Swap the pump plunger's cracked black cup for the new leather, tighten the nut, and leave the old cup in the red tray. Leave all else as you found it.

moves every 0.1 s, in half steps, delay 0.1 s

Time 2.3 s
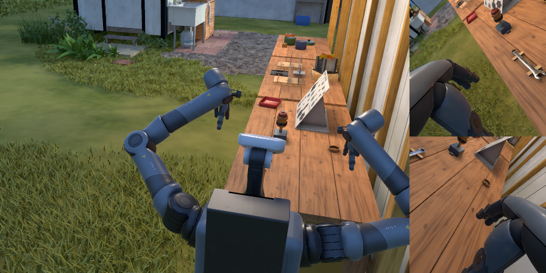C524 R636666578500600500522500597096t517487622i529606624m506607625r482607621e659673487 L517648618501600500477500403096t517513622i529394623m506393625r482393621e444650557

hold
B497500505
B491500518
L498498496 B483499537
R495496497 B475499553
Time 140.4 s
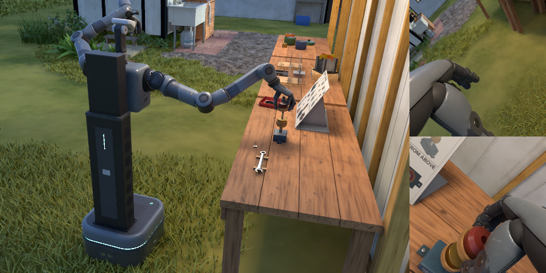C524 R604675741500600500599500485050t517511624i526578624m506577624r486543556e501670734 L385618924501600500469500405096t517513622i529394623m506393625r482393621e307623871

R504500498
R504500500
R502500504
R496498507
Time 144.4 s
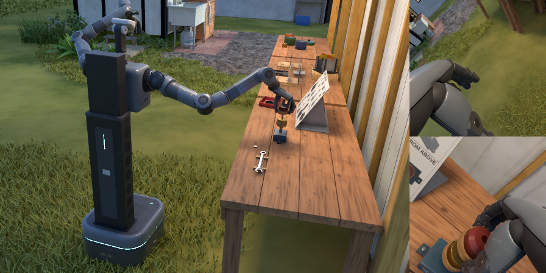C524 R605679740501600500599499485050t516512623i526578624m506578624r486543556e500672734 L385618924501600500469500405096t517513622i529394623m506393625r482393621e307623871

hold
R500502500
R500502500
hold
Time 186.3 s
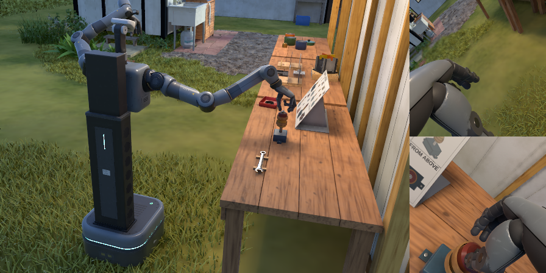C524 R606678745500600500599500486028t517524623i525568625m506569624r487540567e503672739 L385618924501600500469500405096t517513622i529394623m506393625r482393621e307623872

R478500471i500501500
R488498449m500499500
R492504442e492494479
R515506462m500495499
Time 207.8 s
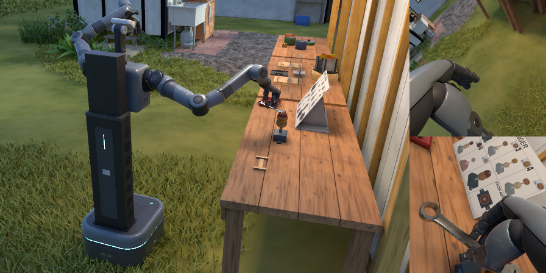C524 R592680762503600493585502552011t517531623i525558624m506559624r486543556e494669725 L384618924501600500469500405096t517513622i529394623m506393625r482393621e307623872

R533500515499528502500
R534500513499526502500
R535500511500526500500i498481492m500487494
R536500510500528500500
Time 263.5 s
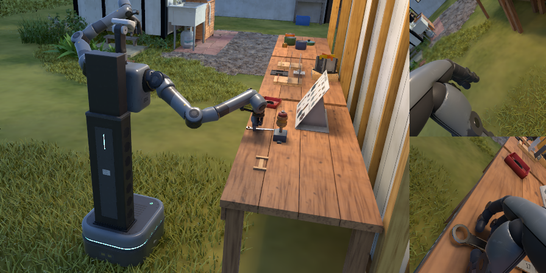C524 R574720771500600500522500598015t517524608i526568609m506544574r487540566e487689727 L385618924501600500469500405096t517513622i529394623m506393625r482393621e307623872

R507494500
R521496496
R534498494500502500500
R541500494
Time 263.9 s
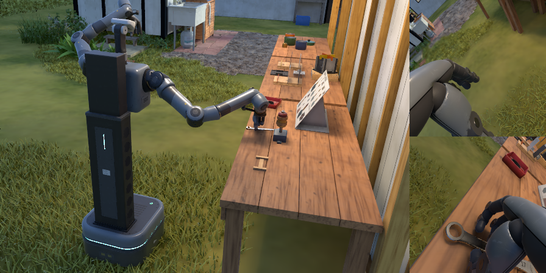C524 R577719771500600500522500598015t517524608i526568609m506544575r487540566e489687728 L385618924501600500469500405096t517513622i529394623m506393625r482393621e307623872

R544502493
R542500495
R538498495
R528498496
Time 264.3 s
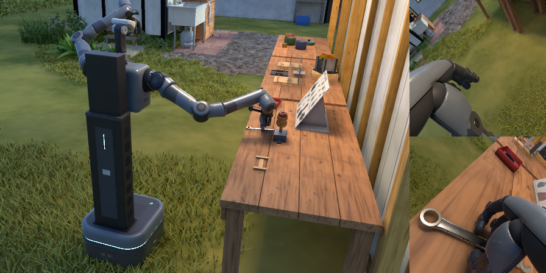C524 R587719769499600500522500597015t517524608i526568609m506544575r487540566e497682734 L385618924501600500469500405096t517513622i529394623m506393625r482393621e307623872

R515500497
R505500499
hold
hold
R500500500
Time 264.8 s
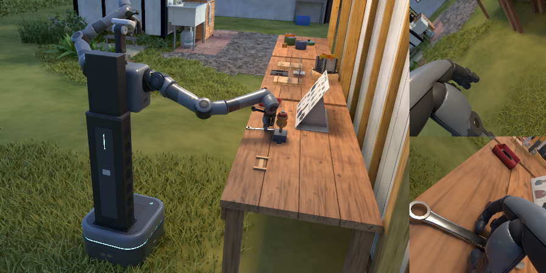C524 R590719769500600500522500597015t517524608i526568609m506544575r487540566e500679738 L385618924501600500469500405096t517513622i529394623m506393625r482393621e307623872

hold
R500502500
R500504500
R500506500
R500506500
R500504500
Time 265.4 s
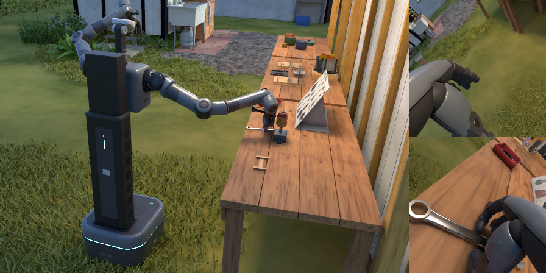C524 R590720769500600500522500597015t517524608i526568609m506544575r487540566e500680738 L385618924501600500469500405096t517513622i529394623m506393625r482393621e307623872

R500500500
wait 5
Rt500502500i500499500
Rt500505500i499495500
hold
Ri499495500
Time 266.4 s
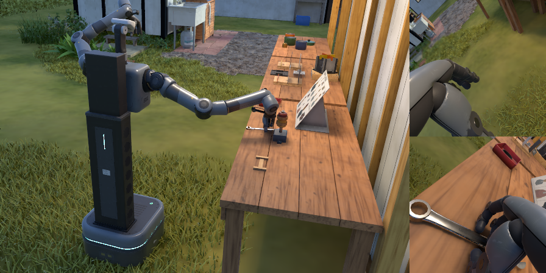C524 R590720769500600500522500597011t517527608i526565609m506544575r487540566e500680738 L385618924501600500469500405096t517513622i529394623m506393625r482393621e307623872

Ri500501500
Rt500501500
Rt500502500
Rt500503500
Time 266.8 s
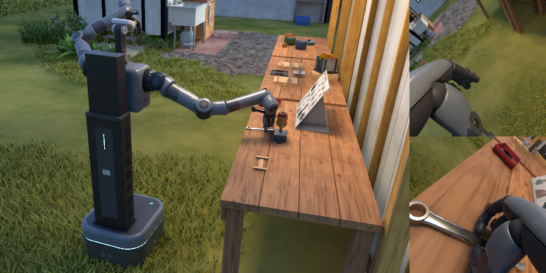C524 R590720769500600500522500597008t517530608i526565609m506544575r487540566e500680738 L385618924501600500469500405096t517513622i529394623m506393625r482393621e307623872

Rt500503500
R500502500t500503500
Rt500499500
Rt501500499i500497499
Rt501502498i500495498m500500497r500500498
Rt501506497i499493497r500500497
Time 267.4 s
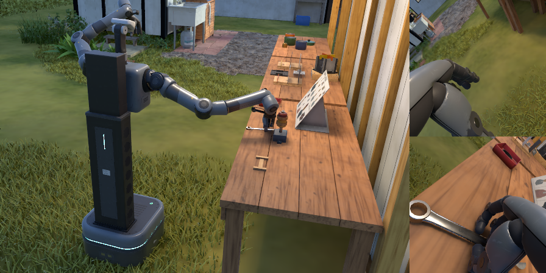C524 R590720769500600500522500597005t517532607i526565609m506544575r487540566e500680738 L385618924501600500469500405096t517513622i529394623m506393625r482393621e307623872

R498502499m500500497
R498502499i500495498m500500497r500500497
R501502498m500500497r500500497
Rm500500497
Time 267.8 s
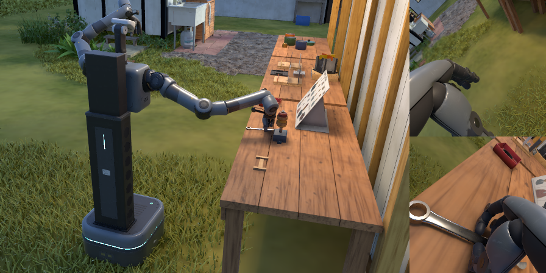C524 R589720769500600500522500597002t517534606i525562607m506544571r487540563e500680738 L385618924501600500469500405096t517513622i529394623m506393625r482393621e307623872

Rt501505499i500495499m500500497r500500497
Ri500494499m500500497
R500504500
Rt501506498m500500497r500501498
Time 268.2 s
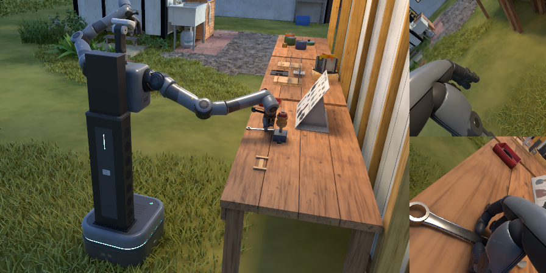C524 R590720769500600500522500597002t517534607i525562608m506544567r487540559e500680738 L385618924501600500469500405096t517513622i529394623m506393625r482393621e307623872

hold
hold
R500500500i500494498m500501498r500501499
R500496500
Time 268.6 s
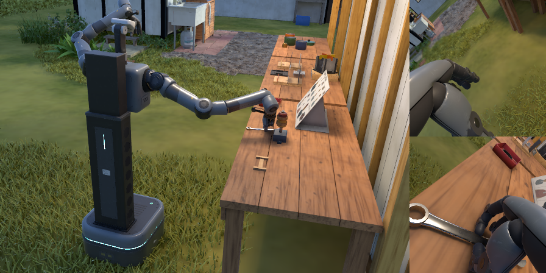C524 R590720769500600500522500597002t517534607i525561608m506544565r487541558e500680738 L385618924501600500469500405096t517513622i529394623m506393625r482393621e307623872

R500492500
R500488500
R500484500
R498484499t502507497i500494497m500500501
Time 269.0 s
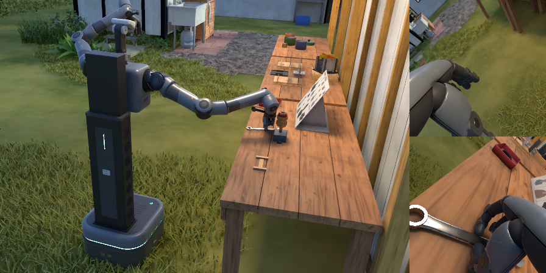C524 R590719769500600500523500597002t517534607i525561608m506545563r487542557e500679738 L385618924501600500469500405096t517513622i529394623m506393625r482393621e307623872

R496482500
R492480502
R491478504
R490478501
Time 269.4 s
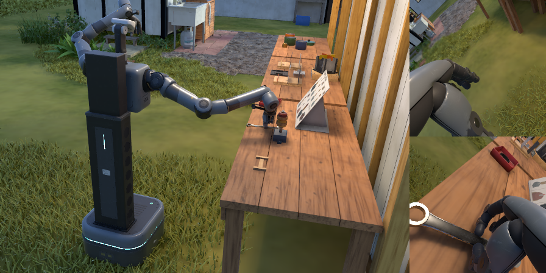C524 R589715769500600500522500597002t517534607i525560608m506545564r487542557e500679737 L385618924501600500469500405096t517513622i529394623m506393625r482393621e307623872

R490476501t502508496m500500499r500501499
R489478503
R494482503
R496486502
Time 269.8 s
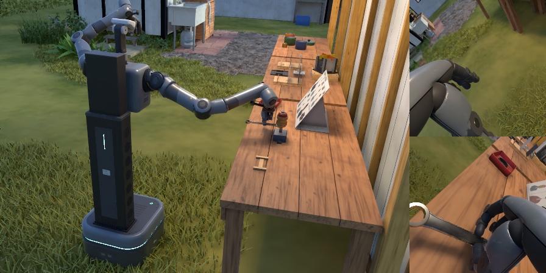C524 R587711769500600500523500597002t517534608i525560608m506545563r486543556e498679735 L385618924501600500469500405096t517513622i529394623m506393625r482393621e307623872

R497492501
hold
hold
hold
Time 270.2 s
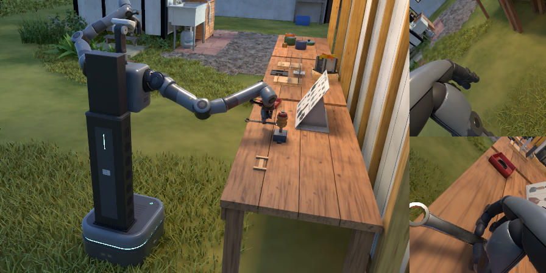C524 R586709770500600500522500597002t517534608i525560608m506545563r486543556e498679735 L385618924501600500469500405096t517513622i529394623m506393625r482393621e307623872

R491494504501510498500
R477488507501520498500
R467484509500528500500
R461482512500532500500
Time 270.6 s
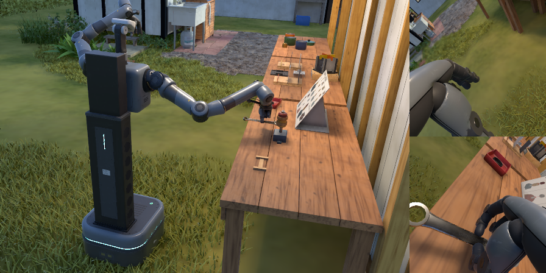C524 R582707771500600500535500594002t517534608i525560608m506545563r486543556e493683730 L385618924501600500469500405096t517513622i529394623m506393625r482393621e307623872

R463484508500536500500
R470488503502536501500
R481492496502536501500
R489496491500536500500e473510482
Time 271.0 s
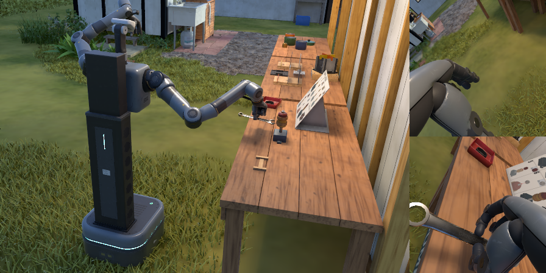C524 R576705772500600500557500582002t517534608i525560608m506545563r486543556e486688725 L385618924501600500469500405096t517513622i529394623m506393625r482393621e307623872

R494498487500536500500e475508483
R496498486501536498500
R497498485500538500500
R496498486500536500500
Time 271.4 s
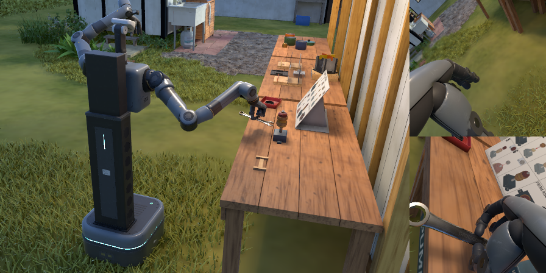C524 R575705769500600500577500563002t517534608i525560608m506545563r486543556e481691722 L385618924501600500469500405096t517513622i529394623m506393625r482393621e307623872

R496498486500536500500
R497498485500536500500
R496500484500536500500
R496500484500536500500t502509495i499495499
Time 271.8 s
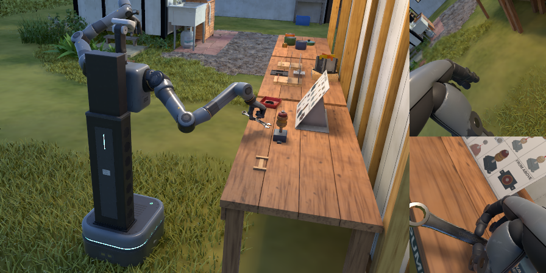C524 R574704766500600500592500539002t517534608i525560608m506545563r486543556e478693721 L385618924501600500469500405096t517513622i529394623m506393625r482393621e307623872

R497498485500536500500
R497498482501536498500
R493498468498536499500
R492498454498534499500
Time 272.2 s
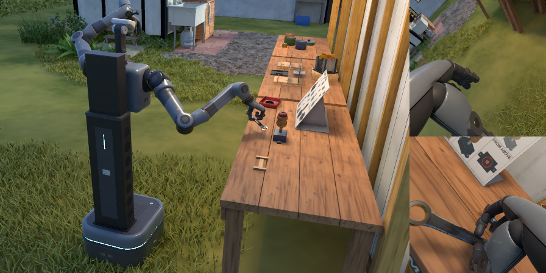C524 R574705761500600501599500512002t517534608i525560608m506545563r486543556e476695721 L385618924501600500469500405096t517513622i529394623m506393625r482393621e307623872

R491498437500528500500
R488498426500524500500e474498480
R488498421500522500500
R490498422500520500500
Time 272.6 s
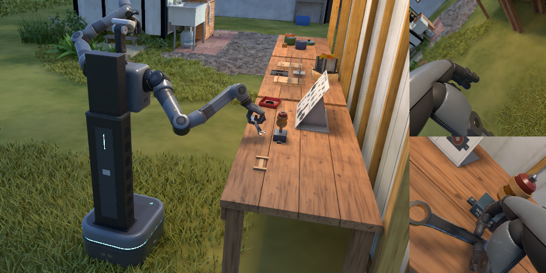C524 R572705747500600500600500490002t517534608i525560608m506545563r486543556e472696719 L385618924501600500469500405096t517513622i529394623m506393625r482393621e307623872

R488498421500520500500
R488498421498520499500
R490498422498520499500
R490498422500520500500
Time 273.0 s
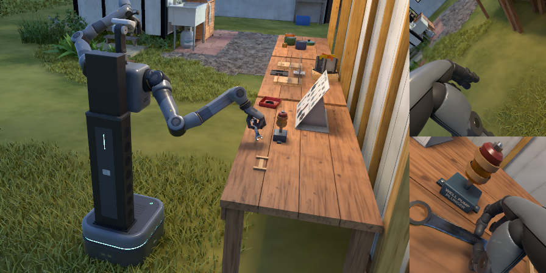C524 R569705727501600500596499473002t517534608i525560608m506545563r486543556e465696715 L385618924501600500469500405096t517513622i529394623m506393625r482393621e307623872

R491500420499520502500
R493500422499516502500e486488485
R495500425498510499500
R498502429
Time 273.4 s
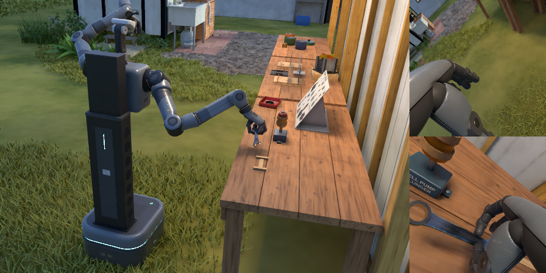C524 R567705710500600500592500462002t517534608i525560608m506545563r486543556e462694713 L385618924501600500469500405096t517513622i529394623m506393625r482393621e307623872

R499504430
R499504430
R500504428
R501504431
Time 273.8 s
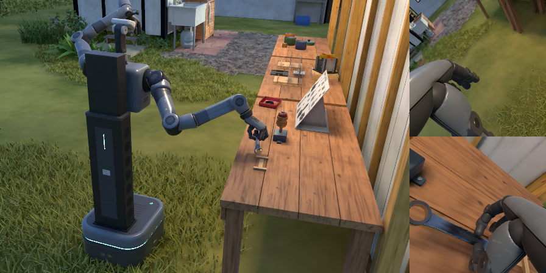C524 R567706696500600500592500462002t517534608i525560608m506545563r486543556e461692711 L385618924501600500469500405096t517513622i529394623m506393625r482393621e307623872

R501504431
R502502429
R501504431
R500504428
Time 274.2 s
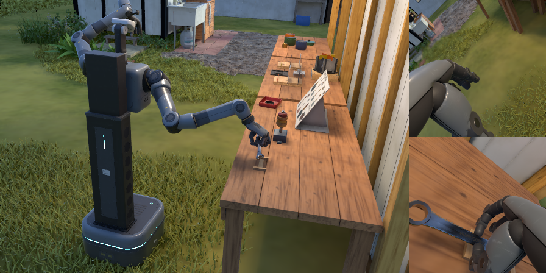C524 R568708679500600500592500462002t517534608i525560609m506545563r486543556e462688709 L385618924501600500469500405096t517513622i529394623m506393625r482393621e307623872

R501504431
R500506433
R500512453
R499518474
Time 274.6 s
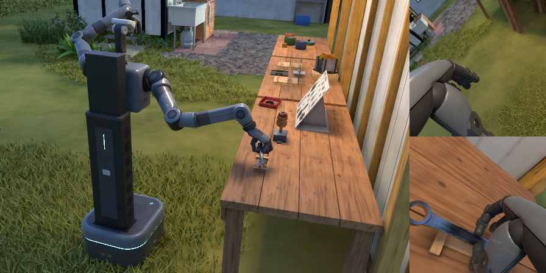C524 R568710665500600500592500462002t517534608i525560609m506545563r486543556e465683708 L385618924501600500469500405096t517513622i529394623m506393625r482393621e307623872

R501518491
R498512499
R499506502
hold
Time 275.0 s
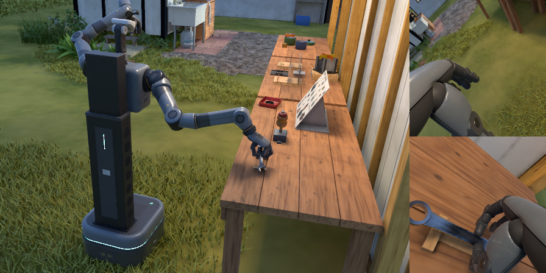C524 R568713664500600500592500462002t517534608i525560609m506545563r486543556e465684708 L385618924501600500469500405096t517513622i529394623m506393625r482393621e307623872

R500498500
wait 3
R500500500
R500502500
R499504502
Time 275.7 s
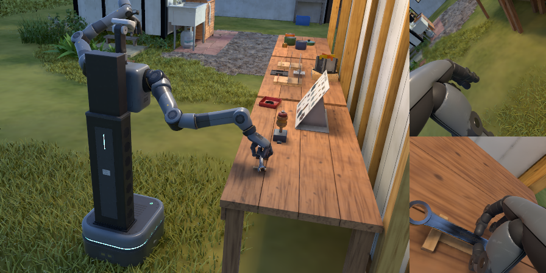C524 R568713664500600500592500462002t517534608i525560609m506545563r486543556e465684708 L385618924501600500469500405096t517513622i529394623m506393625r482393621e307623872

R499504502
R500504500
R500504500
R500504500
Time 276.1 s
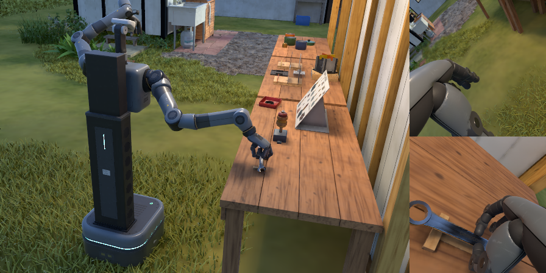C524 R568715664500600500592500462002t517534608i525560609m506545563r486543556e465685708 L385618924501600500469500405096t517513622i529394623m506393625r482393621e307623872

R500504500
R498504499
R498504499
R499504502
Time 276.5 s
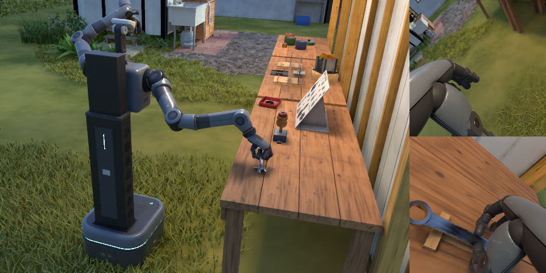C524 R568716664500600500592500462002t517534608i525560609m506545563r486543556e465685708 L385618924501600500469500405096t517513622i529394623m506393625r482393621e307623872

R499504502
R500504500
R500504500
R500504500
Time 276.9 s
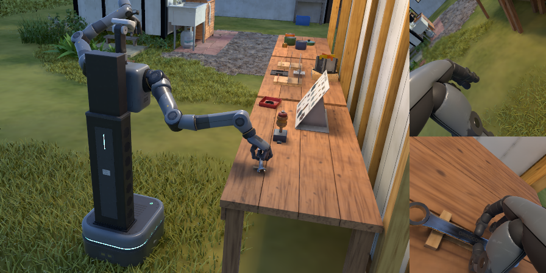C524 R568717664500600500592500462002t517534608i525560609m506545563r486543556e465686709 L385618924501600500469500405096t517513622i529394623m506393625r482393621e307623872

R498504499
R498504499
R500504500
R500504500
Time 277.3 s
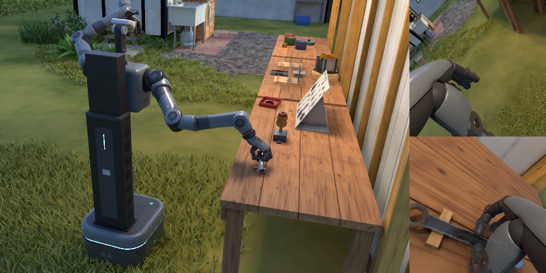C524 R568718664500600500592500462002t517534608i525560609m506545563r486543556e465686709 L385618924501600500469500405096t517513622i529394623m506393625r482393621e307623872

R500504500
R500498500
hold
hold
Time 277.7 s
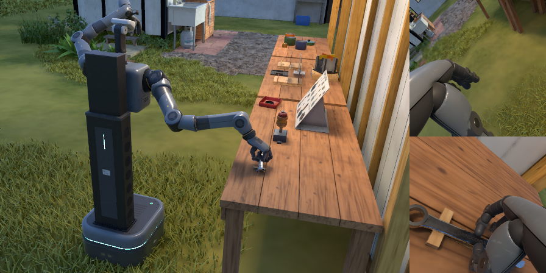C524 R568718664500600500592500462002t517534607i525560609m506545563r486543556e465686709 L385618924501600500469500405096t517513622i529394623m506393625r482393621e307623872

hold
hold
hold
R498500499t503507497i500496499
Rt501502499i500499499
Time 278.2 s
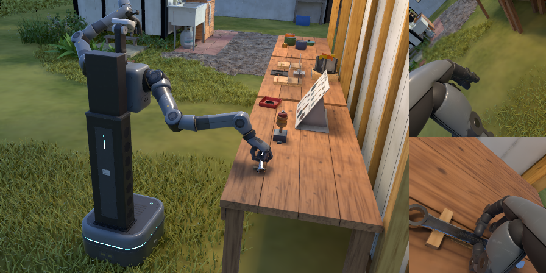C524 R568718664500600500592500462002t517534607i525560609m506545563r486543556e465686709 L385618924501600500469500405096t517513622i529394623m506393625r482393621e307623872

Rt500499500i500501500
Rt500498500
Rt500497500i500502500
Rt500497500i500503500
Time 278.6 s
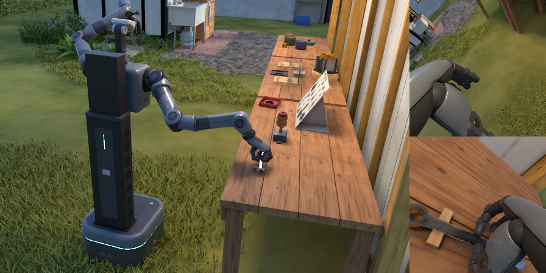C524 R568718664500600500592500462004t517533608i525562609m506545563r486543556e465686709 L385618924501600500469500405096t517513622i529394623m506393625r482393621e307623872

Rt500493500i501506500m500499502r500499502
Rt500489501i501509500m500500506r500498506
Rm500501507r500498507
Rt500494500m500500506r500498507
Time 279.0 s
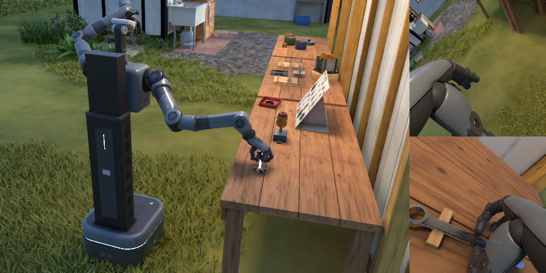C524 R568718664500600500592500462013t517526608i526567609m506544565r487542558e465686709 L385618924501600500469500405096t517513622i529394623m506393625r482393621e307623872

Rm500500505r500499505
Rm500499504
Rm500499504r500500502
hold
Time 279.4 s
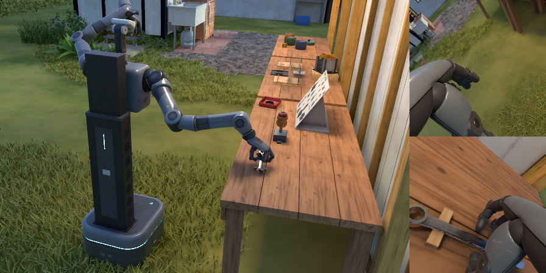C524 R568718664500600500592500462021t517521608i526572609m506544573r487540566e465686709 L385618924501600500469500405096t517513622i529394623m506393625r482393621e307623872

R500498500m500500501
R500490500
R500482500
R499474502
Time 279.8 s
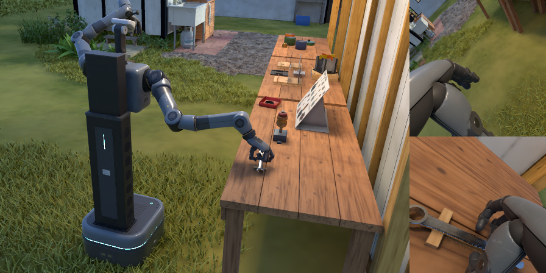C524 R568718664500600500592500462021t517521608i526572609m506544575r487540567e465686709 L385618924501600500469500405096t517513622i529394623m506393625r482393621e307623872

R499468502
R502468501
R498468503
R478458513e486504496
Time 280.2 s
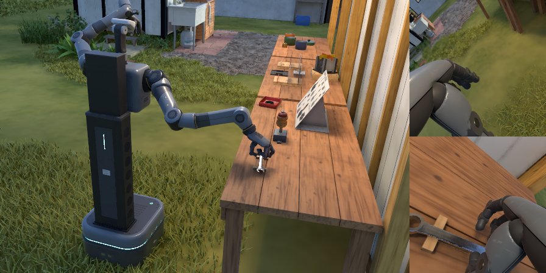C524 R568712664501600500592500462021t517521608i526572609m506544575r487540567e465684708 L385618924501600500469500405096t517513622i529394623m506393625r482393621e307623872

R458448524e478522501
R449438531e472520500
R445432535
R442432535
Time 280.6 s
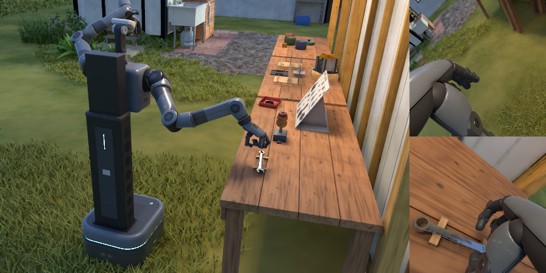C524 R561700669501600500592499462021t517521608i526572609m506544575r487540567e461686707 L385618924501600500469500405096t517513622i529394623m506393625r482393621e307623872

R445436535
R457450526
R471466518
R487484511
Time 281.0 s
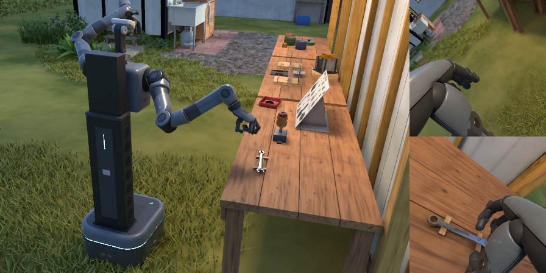C524 R549686676501600500592499462021t517521608i526572609m506544575r487540567e453687705 L385618924501600500469500405096t517513622i529394623m506393625r482393621e307623872

R498496503
hold
hold
hold
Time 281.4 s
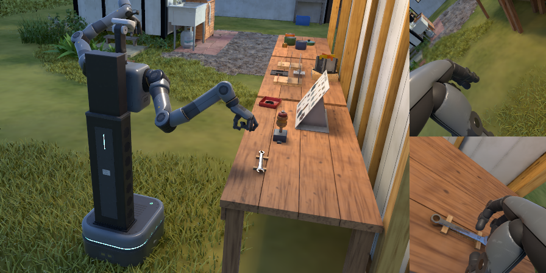C524 R548685677501600500592500462021t517521608i526572609m506544575r487540567e453687705 L385618924501600500469500405096t517513622i529394623m506393625r482393621e307623872

hold
hold
hold
hold
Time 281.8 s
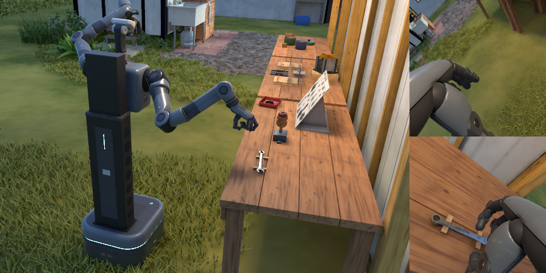C524 R548685677500600500592500462021t517521608i526572609m506544575r487540567e454687705 L385618924501600500469500405096t517513622i529394623m506393625r482393621e307623872

hold
hold
hold
